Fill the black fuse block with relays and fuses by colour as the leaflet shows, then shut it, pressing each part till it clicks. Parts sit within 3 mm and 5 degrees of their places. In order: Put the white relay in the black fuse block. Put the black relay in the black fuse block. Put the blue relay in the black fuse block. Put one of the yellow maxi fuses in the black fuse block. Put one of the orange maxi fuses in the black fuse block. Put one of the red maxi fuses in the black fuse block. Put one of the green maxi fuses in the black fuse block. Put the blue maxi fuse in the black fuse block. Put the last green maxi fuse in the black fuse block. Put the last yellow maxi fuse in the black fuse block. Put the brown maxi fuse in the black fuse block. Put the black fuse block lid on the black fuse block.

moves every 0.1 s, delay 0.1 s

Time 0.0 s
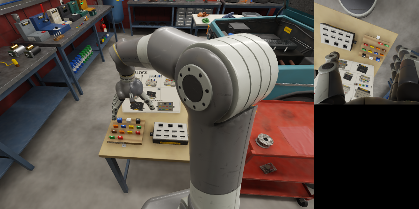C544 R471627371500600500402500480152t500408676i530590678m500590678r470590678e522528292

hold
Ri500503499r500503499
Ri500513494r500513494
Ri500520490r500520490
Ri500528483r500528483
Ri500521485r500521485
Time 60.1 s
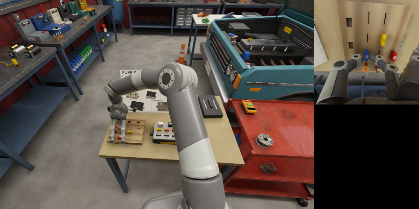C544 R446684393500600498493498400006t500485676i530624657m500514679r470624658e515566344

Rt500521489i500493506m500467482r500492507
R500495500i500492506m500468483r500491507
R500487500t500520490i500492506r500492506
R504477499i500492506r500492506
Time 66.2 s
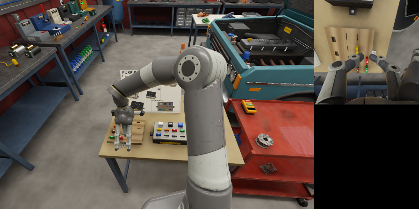C544 R453671373501600496493496400014t500480676i530625657m500517678r470625657e523549330

R451503499502500501500
R457507499e474517511
R466512499e478518511
R481519500e484515509
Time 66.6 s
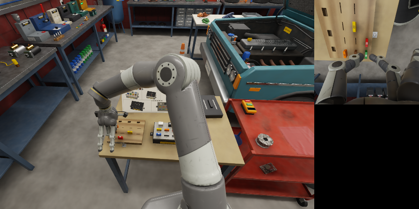C544 R436673373500600497493497400014t500480676i530625657m500517678r470625657e513555334

R493524500e491513508
R499522500e496510507
R501516500e498507505
R501508500e500503503
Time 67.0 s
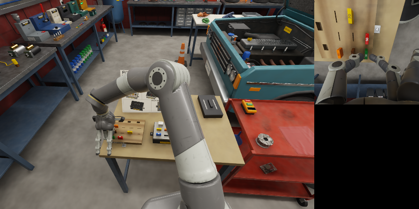C544 R432683373500600497493498400014t500480676i530625657m500517678r470625657e508561338

Re500500501
hold
hold
Rt500504500m500497500
Rt500505500m500496500
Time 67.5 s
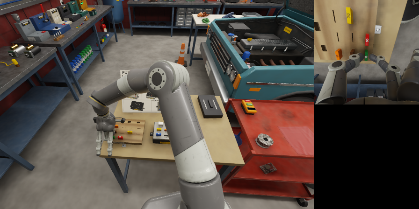C544 R432684373500600498493498400014t500480676i530625657m500517678r470625657e508562338

Rt500505500
Rt500505500m500496500
Rt500501500m500499500
Rt500508496i500497503m500487494r500498502
